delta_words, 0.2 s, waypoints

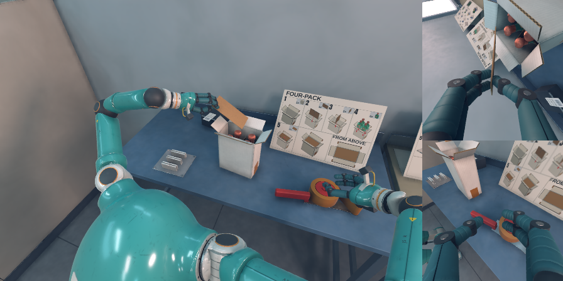R 365 579 448, -31 53 79, 93 0 36, 32, tips 0 -25 145, 12 24 146, -12 24 146. L -13 447 742, 88 37 31, -45 85 25, 0, tips 0 6 145, 12 -8 146, -12 -8 146. Base. Camera 1624, -4 64 76, 100 5 0

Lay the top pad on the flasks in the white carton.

R right 0 open 1t500500500i500500500m500500500 L right 0 tipaway 0t500485492i500512494m500512495 B500500480
